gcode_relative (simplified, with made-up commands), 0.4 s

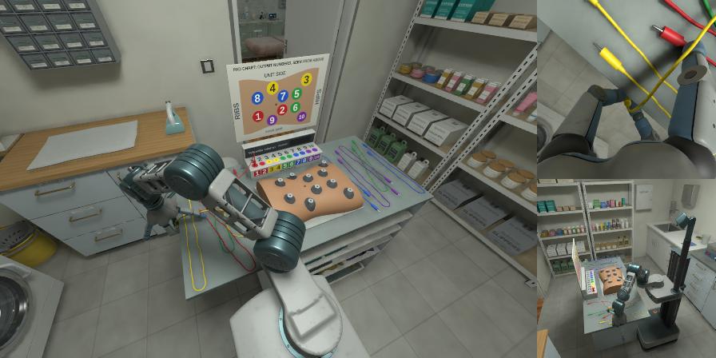R 534 319 882, 0 -10 -100, -100 0 0, 7, tips 0 -13 158, 112 0 148, 0 13 157, -112 0 148. Base. Camera 15 134 1570, 65 -27 -71, -38 -93 0

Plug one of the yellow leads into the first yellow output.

G91 G1 X0.9 Y13.7 Z37.5 A3.9 B-0.1 C-1.3 S0.0
M100 (thumb) 0.0 5.6 -3.7
M100 (index) -10.4 0.0 6.1
M100 (middle) 0.0 -9.3 -6.9
M100 (ring) 9.9 0.0 5.5
M100 (base) 0.0 0.0 -0.1
